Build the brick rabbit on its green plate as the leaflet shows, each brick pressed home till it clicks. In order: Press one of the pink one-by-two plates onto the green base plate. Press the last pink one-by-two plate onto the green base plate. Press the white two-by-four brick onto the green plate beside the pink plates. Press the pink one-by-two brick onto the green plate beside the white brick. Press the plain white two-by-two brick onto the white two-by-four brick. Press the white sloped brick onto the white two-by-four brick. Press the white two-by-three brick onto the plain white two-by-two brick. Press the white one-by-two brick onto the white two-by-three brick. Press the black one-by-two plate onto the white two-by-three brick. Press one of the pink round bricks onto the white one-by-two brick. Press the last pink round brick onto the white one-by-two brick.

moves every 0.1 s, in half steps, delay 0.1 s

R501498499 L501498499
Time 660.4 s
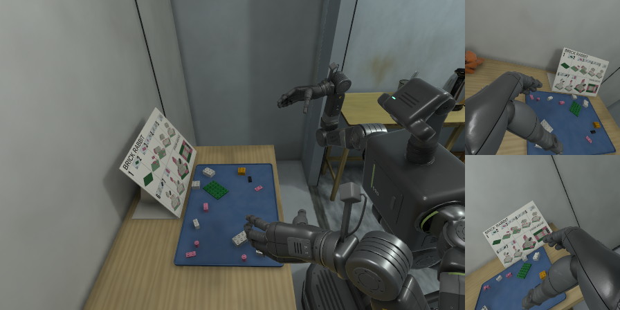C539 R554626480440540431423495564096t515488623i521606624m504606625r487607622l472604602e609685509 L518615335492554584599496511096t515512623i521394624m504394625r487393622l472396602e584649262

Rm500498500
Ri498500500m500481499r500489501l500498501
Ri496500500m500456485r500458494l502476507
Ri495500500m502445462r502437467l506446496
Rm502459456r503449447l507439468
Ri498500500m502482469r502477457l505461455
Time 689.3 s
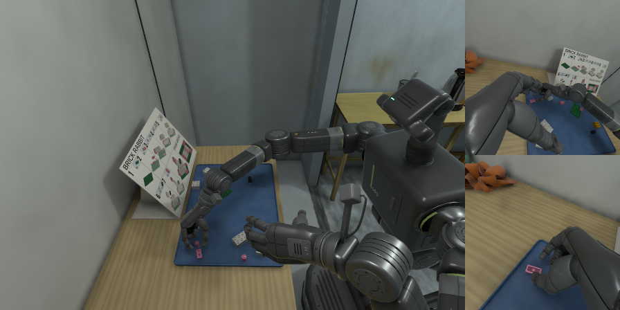C539 R462686364512586451403500477014t515526625i515567625m507544575r490540566l479539560e537649448 L518615335492554584599496511096t515512623i521394624m504394625r487393622l472396602e584648262

R504500493494496500500
R504498496
R503498500497498500500
hold
R503498503500500500500
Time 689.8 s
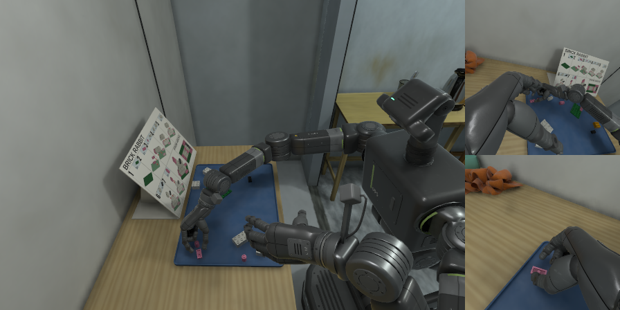C539 R462686363513585448403499474014t515526625i515567625m507544575r490540566l479539560e537651448 L518615335492554584599496511096t515512623i521394624m504394625r487393622l472396602e584648262

hold
hold
R501500501
R501508501
R501520501500498500500
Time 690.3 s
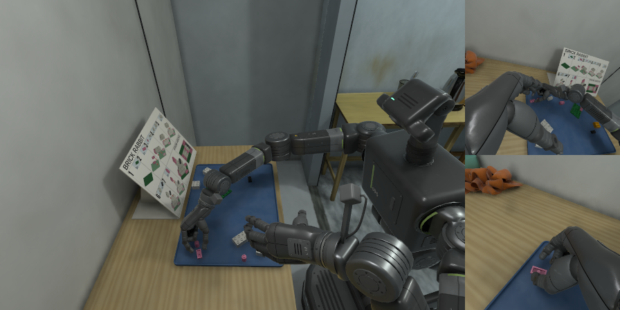C539 R462687363513585449403500474014t515526625i515567625m507544575r490540566l479539560e537651448 L518615335492554584599496511096t515512623i521394624m504394625r487393622l472396602e584648262

R503526503
R503526503
R501520501
R500514503t500504500i500498500
R501508501t500506500i500496500
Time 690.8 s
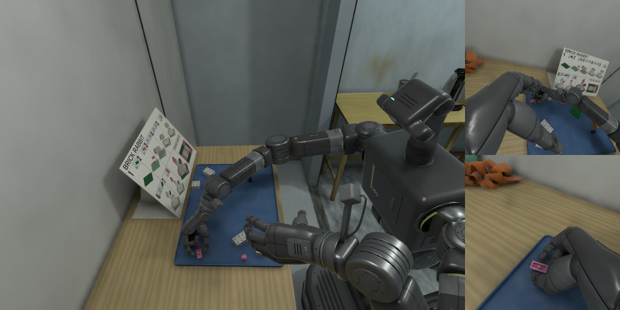C539 R462693363514585449404500474014t515527625i515567625m507544575r490540566l479539560e538654447 L518615335492554584599496511096t515512623i521394624m504394625r487393622l472396602e584648262

R503504503t500506500
Rt500506499i500496500
Rt499506499i500496500
R501502501t499506499i500496500
Rt499505500i500496500e499494496
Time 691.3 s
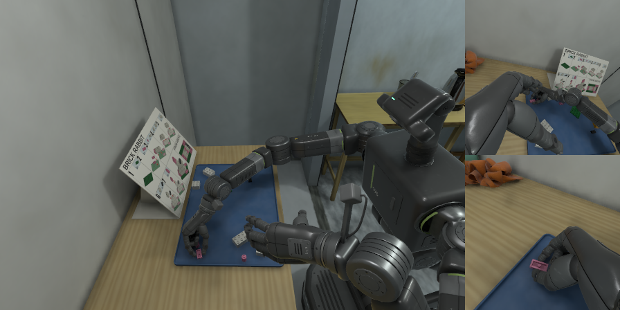C539 R462694363514585449404500474005t516532625i515561625m507544575r490540566l479539560e538655447 L518615335492554584599496511096t515512623i521394624m504394625r487393622l472396602e584649262

Rt499501500i500499500
Rt500507498i501495498m500500499r500500499l500500499
R501500501t501512495i502490496m500500497r500500497l500500497
R501494501t501516494i502487495l501500497
R501488501504500501500m500500497r500500497
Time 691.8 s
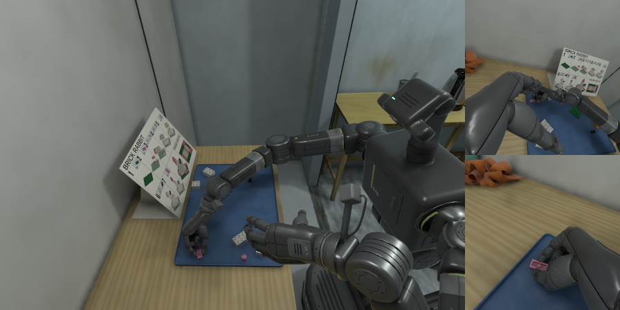C539 R462694363514585449404500474003t516533624i516559625m507544573r490540564l479539558e538654447 L518615335493554584599496511096t515512623i521394624m504394625r487393622l472396602e584648262

R504478504509500503500t500509498i501492498m500500497r500500497l501501498
R510464507517500506500t500505499i501496499m500500497l500500498
R511458511526500508500i501495499m500500497r500500497l500500498
R513464513535500510500m500500497l500500498
R514482514540500511500t500507498m500500497r500501498
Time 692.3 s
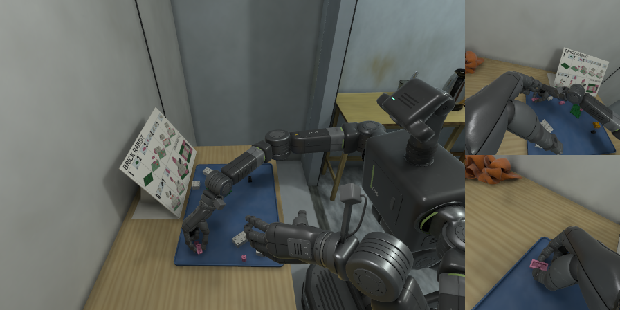C539 R463687365510593464404500474004t516534624i516560625m507544568r490540560l479540554e537646447 L518615335492554584599496511096t515512623i521394624m504394625r487393622l472396602e584648262

R514492514540500511500t500506498m500500497l500501499
R513496515540500511500l500501499
R514494514540500511500r499501499
R516496513540500511500e500466469
R516498513540500511500
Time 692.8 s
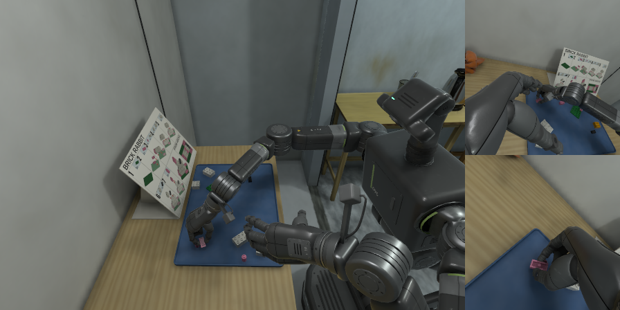C539 R466687369500600497403500474003t515534624i516560625m507544565r490541558l478541553e537637442 L518615335492554584599496511096t515512623i521394624m504394625r487393622l472396602e584648262

R514498511540500511500
R513498513540500511500
R513498513540500511500
R514498514540500511500
R514500514540500511500
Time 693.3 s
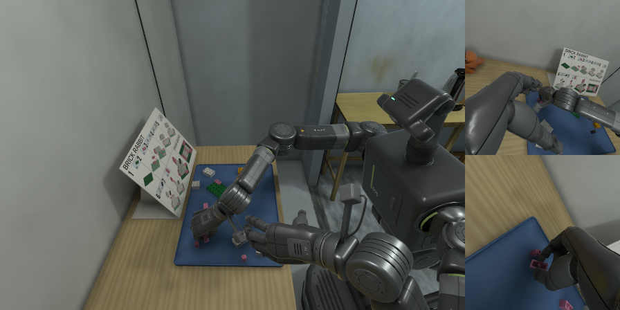C539 R468687373492596528404500474003t515534624i516560625m507544565r490541558l478541553e537633435 L518615335493554584599496511096t515512623i521394624m504394625r487393622l472396602e584648262

R514500514538500510500t501505499r500501500
R513500515540500511500
R513500515540500511500e505514463
R514502514540500511500e503532466
R514508514538500510500e503544469
